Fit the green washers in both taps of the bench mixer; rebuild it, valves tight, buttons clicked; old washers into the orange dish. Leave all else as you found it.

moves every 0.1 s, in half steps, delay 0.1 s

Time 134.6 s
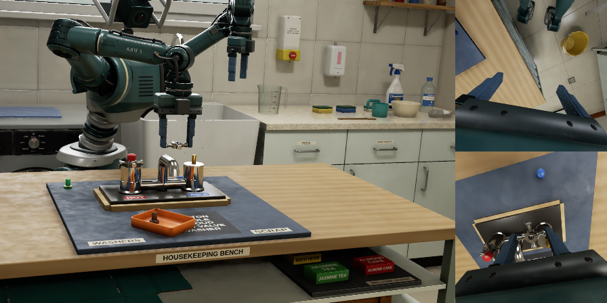C512 R470586654501600500593500538057e393528668 L512551765500600500530500595110e505508838

R457530529e454592487
R467526523e468554496
R470522523e471494509
R467528523e469456519
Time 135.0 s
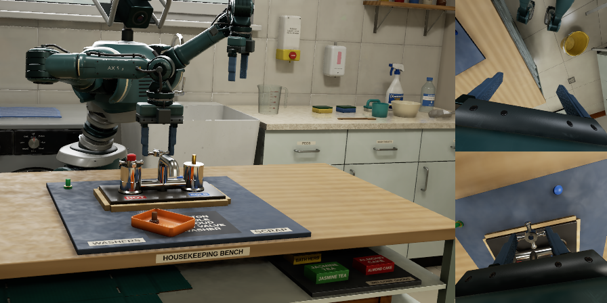C512 R461593661500600500593500538057e385538667 L512551764500600500530500595110e505508838

R463554521e473454521
R464578520
R478576514
R491560505500502500500
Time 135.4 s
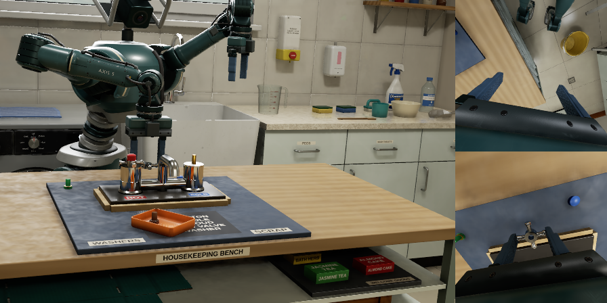C512 R454606666500600500592500538057e381532670 L512551765500600500530500595110e505508838

R498542501
R500528500
R500514500
hold
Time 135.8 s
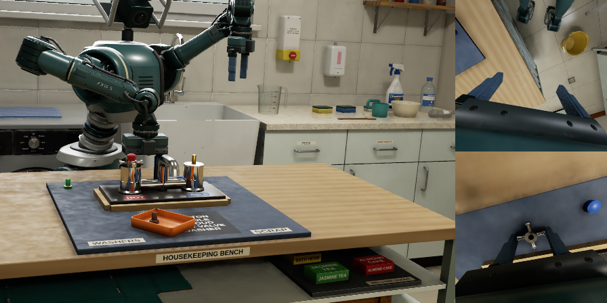C512 R453613666500600500593500537057e382534669 L512551765500600500530500595110e505508838

hold
R500500500
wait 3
R502502499500500500512
hold
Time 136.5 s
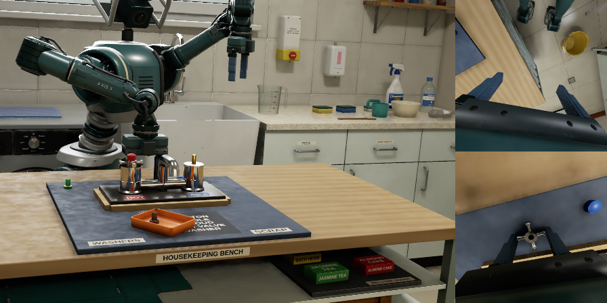C512 R453613666500600500593500537057e382534669 L512551765500600500530500595110e505508838

R500500500
hold
R500496500
R500478500
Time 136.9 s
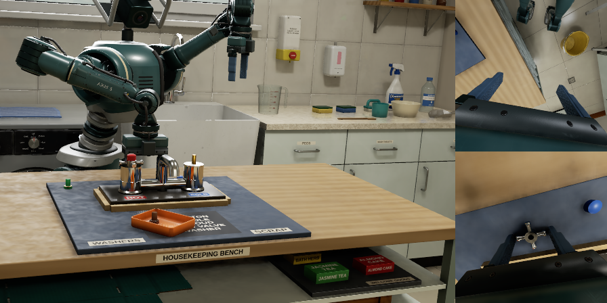C512 R454614666500600500593500537069e382534669 L512551765500600500530500595110e505508838

R502454499
R512430492
R525416484
R534432479501498502500e520552480
